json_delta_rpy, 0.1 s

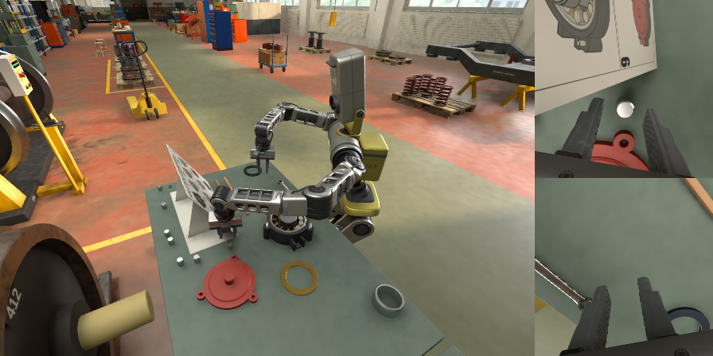R 409 69 124, 0 0 -100, 100 7 0, 28. L 477 444 75, 5 -16 -98, -95 -30 0, 40. Base. Camera 238 1043 774, 12 -81 -58, -99 -15 0

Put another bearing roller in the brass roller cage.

{"left": {"position": {"x": -1.6, "y": 1.5, "z": -3.0}}}
